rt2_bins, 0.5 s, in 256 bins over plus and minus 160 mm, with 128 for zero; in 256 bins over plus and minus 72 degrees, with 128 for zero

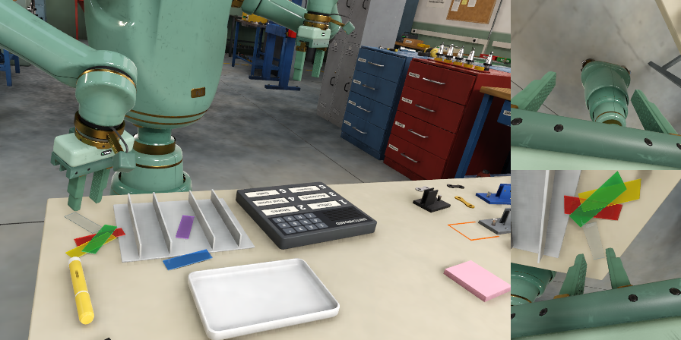R 304 -470 51, -26 0 -96, -2 -100 0, 29. L 379 172 227, 0 0 -100, 0 -100 0, 110. Camera 815 -852 381, -44 82 -38, 85 52 14

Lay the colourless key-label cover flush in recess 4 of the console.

0 120 129 109 128 128 128 187 128 128 128 128 128 128 0
